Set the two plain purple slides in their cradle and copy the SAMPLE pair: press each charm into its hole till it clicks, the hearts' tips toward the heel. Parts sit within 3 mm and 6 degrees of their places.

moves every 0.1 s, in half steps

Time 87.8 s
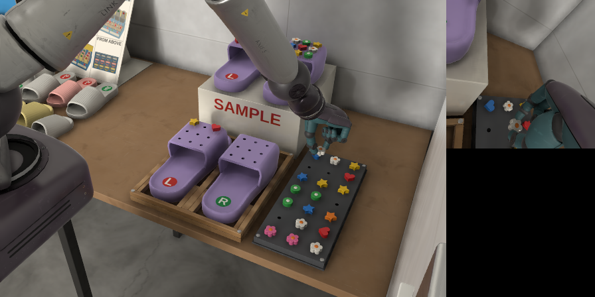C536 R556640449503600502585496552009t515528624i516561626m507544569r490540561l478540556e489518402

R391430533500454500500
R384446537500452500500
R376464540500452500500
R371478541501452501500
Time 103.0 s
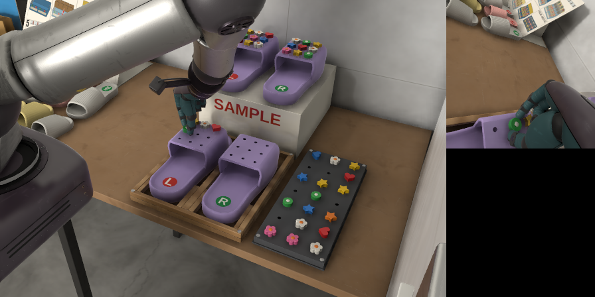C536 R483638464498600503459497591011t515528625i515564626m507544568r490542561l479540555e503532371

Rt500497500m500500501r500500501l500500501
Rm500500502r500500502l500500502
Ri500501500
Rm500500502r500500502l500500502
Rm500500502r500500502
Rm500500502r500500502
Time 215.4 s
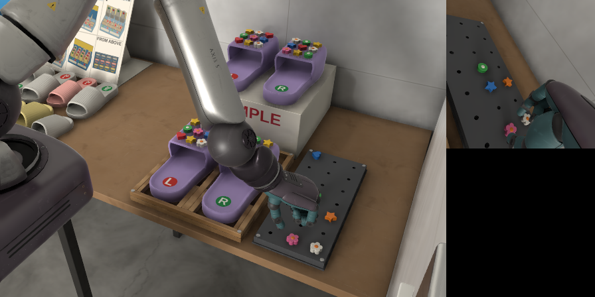C536 R536648398503600500599497513017t515524624i515569626m507544574r490540566l478539559e477523426

R506532480
R502518493
hold
R499500499
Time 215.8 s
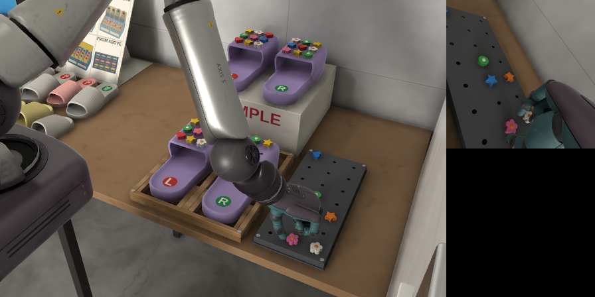C536 R537652395504600500598496517017t515524624i515569626m507544574r490540566l478539559e481528425

R499498499
hold
hold
hold
R497498500
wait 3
R499504499
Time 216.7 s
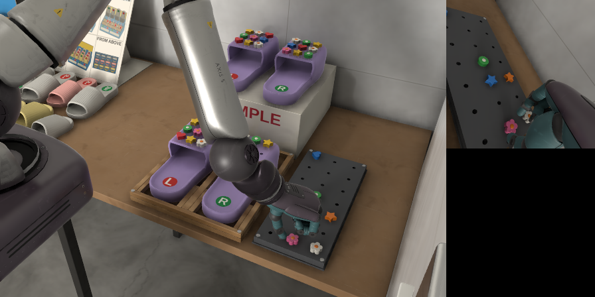C536 R537652395504600500598496517017t515524624i515569626m507544574r490540566l478539559e481528426

R497510500
R497514500
R497514500
R499512499
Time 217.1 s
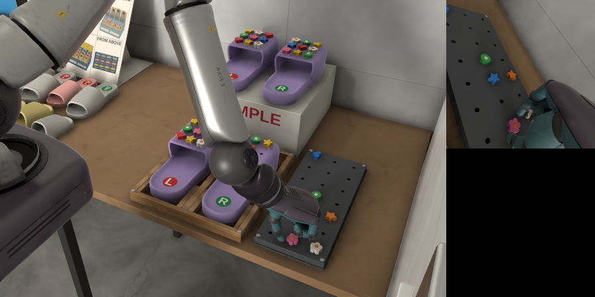C536 R537654396504600500598496517017t515524624i515569626m507544574r490540566l478539559e481530426

R499508499
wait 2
R499500499
Rt500505500i500493500
hold
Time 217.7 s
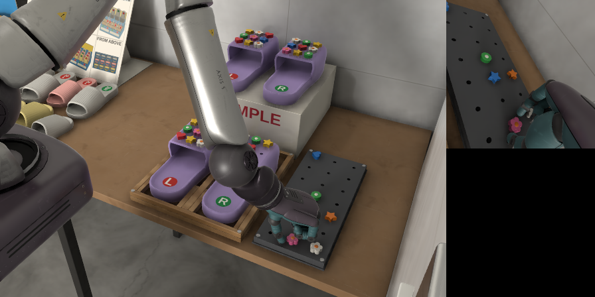C536 R537655396504600500598496517016t515525624i515568626m507544574r490540566l478539559e482531427

Rt500505500i500493500
Rt500505500i501492500
Rt500501500i501496499
Rt500504499i501494498m500500498r500500499l501500499
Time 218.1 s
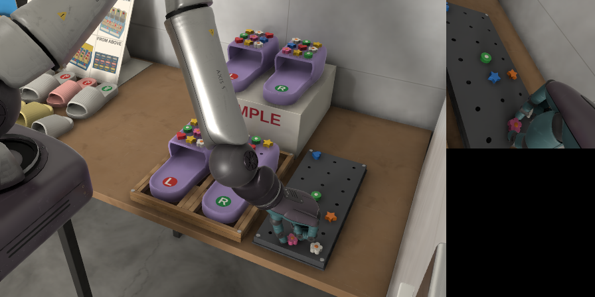C536 R537655396504600500598496517010t515528625i515562627m507544574r490540566l478539559e482531427

Rm500500497r500500497l501500498
Rl501500497
Rm500500497r500500497
hold
Rm500500497r500501498l500501499
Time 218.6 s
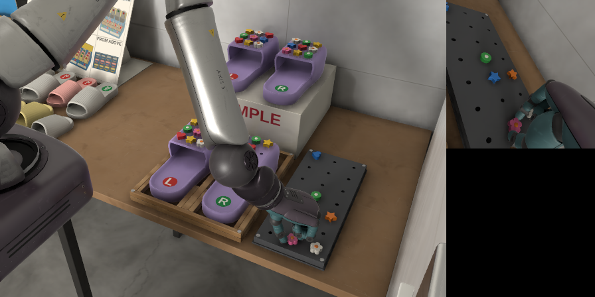C536 R537655396504600500598496517010t515528625i515562626m507544570r490540562l479539556e482531427

hold
R499498499
R499492499
R499486499
R499478499t501505499l500500499
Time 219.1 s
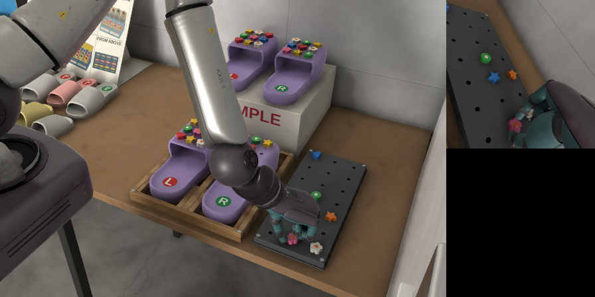C536 R537654395504600500598496517010t515528625i515561626m507544568r490541561l479540556e482530426

R499474499
R496460504500498500500
R491444511500494500500
R481422529501484501500
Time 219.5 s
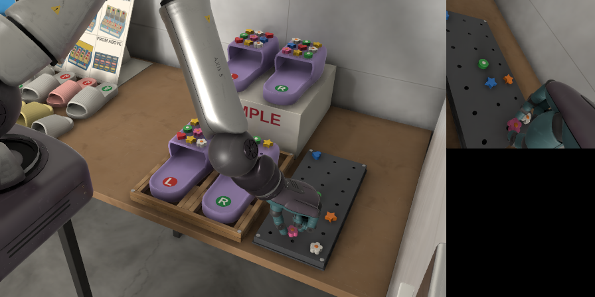C536 R537650396504600500598496518010t515528625i515561626m507544568r490541561l478540555e479524424

R470408547501472501500e436404470
R457406571500464500500e420402470
R443416589500458500500e413410474
R433436604500456500500e417428482
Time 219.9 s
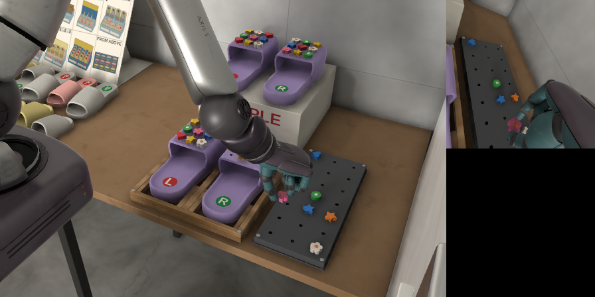C536 R532636404504600501595496532010t515528625i515561626m507544568r490541561l478540555e467508420

R428458614500456500500e425448493
R425478619500458500500e435468506
R424490621501460501500e443482515
R428496616501462501500
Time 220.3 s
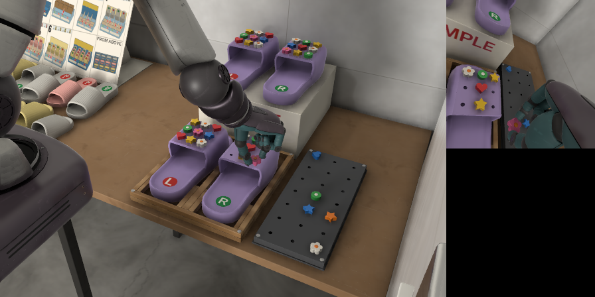C536 R518629426503600502582496557010t515528625i515561626m507544568r490541561l478540555e455501420

R434502605501464501500
R451512579500474500500
R467522550500482500500
R484520523
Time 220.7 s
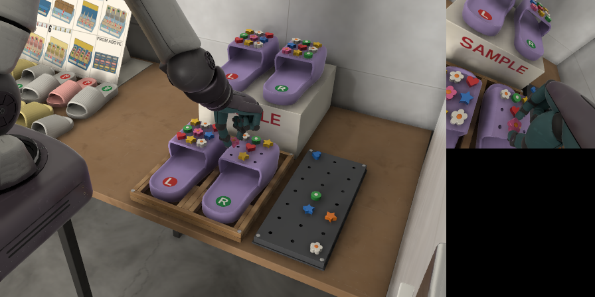C536 R509630441503600502572497570010t515528625i515561626m507544568r490541561l478540555e450502424

hold
hold
R500500497
hold
hold
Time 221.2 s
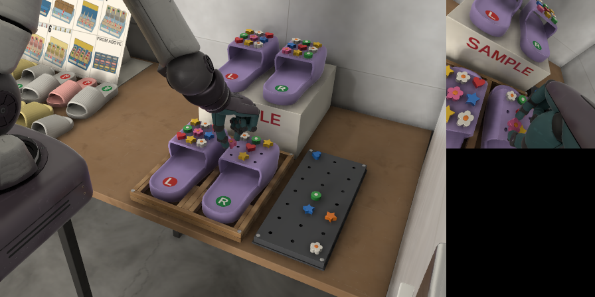C536 R508632442503600502570497571010t515528625i515561626m507544568r490541561l478540555e450503425

hold
R500506497500498500500
R499512496500496500500
R500516497
R500516497
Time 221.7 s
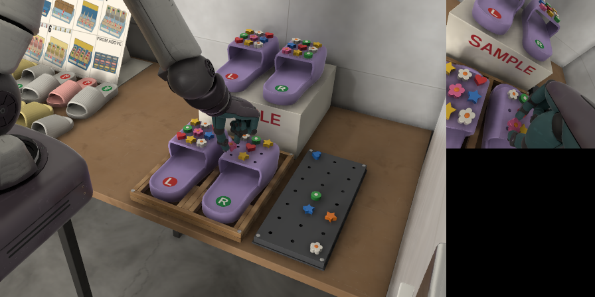C536 R509634442502600502569497572010t515528625i515561626m507544568r490541561l478540555e451505426

R500516497
R500516497
R499514499
R499512499
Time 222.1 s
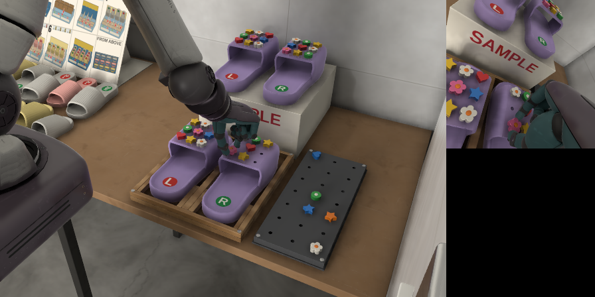C536 R509636442502600502569497572010t515528625i515561626m507544568r490541561l478540555e453507429

R499512499
R499510499
hold
hold
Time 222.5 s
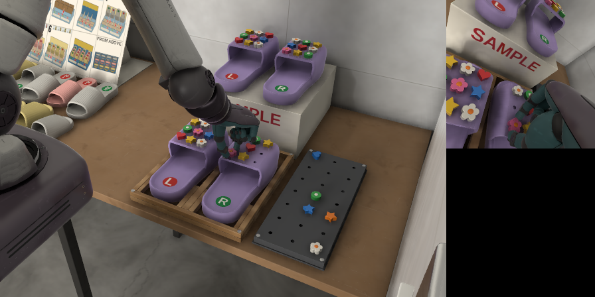C536 R508638442502600502569497572010t515528625i515561626m507544568r490541561l478540555e453509430

hold
Rt500504499i500497499
Rt500501500i500499500
Rt500499500i500501500
Rt500496500i500503500
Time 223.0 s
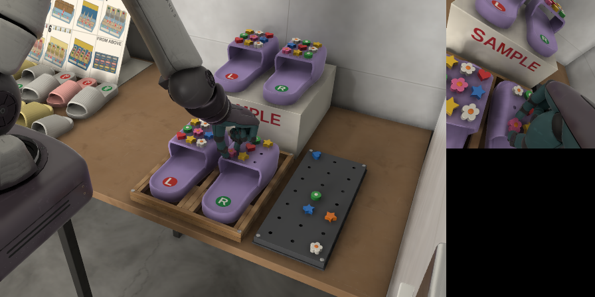C536 R508638442502600502569497572011t515528625i515562626m507544568r490541561l478540555e453509430

Rt500495500i500505500
Rt500494500i500508500m500500502r500500502l500500502
Rt500499500i500506500m500499504
Ri500503500
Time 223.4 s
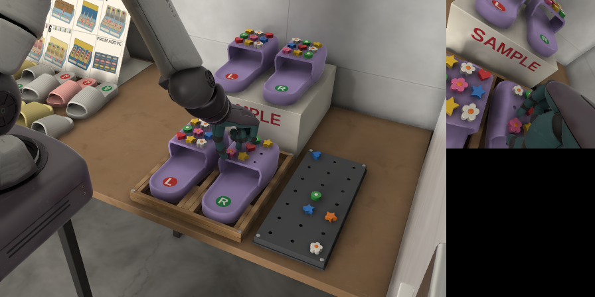C536 R508638442502600502569497572019t515522625i515569626m507544570r490541562l478540556e453509430

Rm499499503r500500502l500500502
Rm499500502r500500502
Rr500500502
Rr500500502l501500501
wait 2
R501492499l500499501
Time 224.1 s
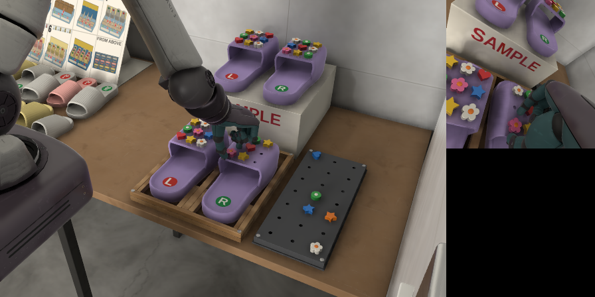C536 R508638442503600502569497572018t515524625i515570626m506543573r490541566l479540559e453509430

R501484499m500500501
R500472497
R504464493500498500500
R525466480500496500500e511476465
